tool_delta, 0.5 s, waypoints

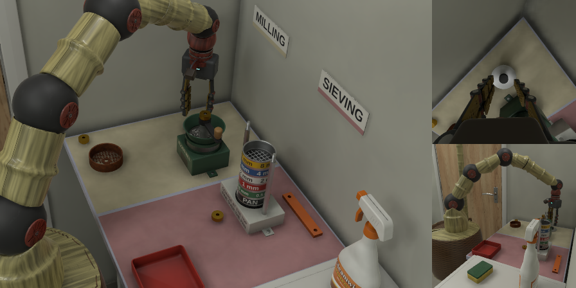R 14 1018 1372, 0 100 0, 96 0 -27, 50. Camera 1088, 4 64 77, 100 -7 0

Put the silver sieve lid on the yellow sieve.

R501498536500500500472
